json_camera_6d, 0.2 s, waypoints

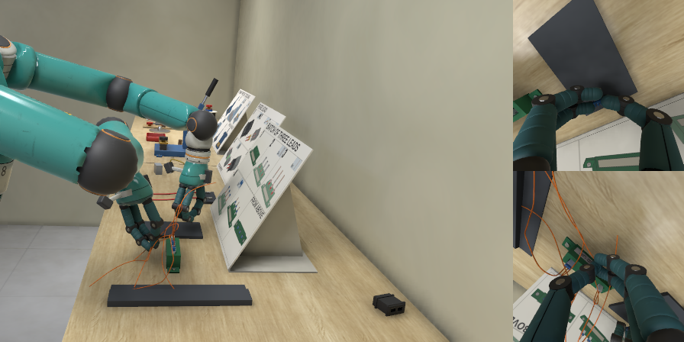R -218 146 1058, 31 93 18, -79 15 60, 0, tips 0 -3 146, 12 2 147, -12 3 147. L -166 119 1238, -16 97 19, 38 -12 92, 2, tips 0 12 130, 12 -3 129, -12 -12 131. Base. Camera 435, 9 -97 -22
{"right": {"position": [-0.218, 0.146, 1.058], "rotation": [-0.535, 0.325, -0.780, -0.786, 0.146, 0.601], "gripper": 0.000, "thumb": [0.000, -0.003, 0.146], "index": [0.012, 0.002, 0.147], "middle": [-0.012, 0.003, 0.147]}, "left": {"position": [-0.166, 0.119, 1.238], "rotation": [-0.910, -0.219, 0.351, 0.382, -0.116, 0.917], "gripper": 0.002, "thumb": [0.000, 0.012, 0.130], "index": [0.012, -0.003, 0.129], "middle": [-0.012, -0.012, 0.131]}, "base": [0.000, 0.000, 0.000]}

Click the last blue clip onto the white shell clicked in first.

{"right": {"position": [-0.222, 0.136, 1.055], "rotation": [-0.536, 0.325, -0.779, -0.786, 0.145, 0.601], "gripper": 0.001, "thumb": [0.000, 0.004, 0.143], "index": [0.012, -0.003, 0.145], "middle": [-0.012, -0.002, 0.145]}, "left": {"position": [-0.165, 0.118, 1.238], "rotation": [-0.914, -0.223, 0.337, 0.370, -0.122, 0.921], "gripper": 0.000, "thumb": [0.000, 0.008, 0.127], "index": [0.012, -0.003, 0.129], "middle": [-0.012, -0.004, 0.127]}, "base": [0.000, 0.000, 0.000]}
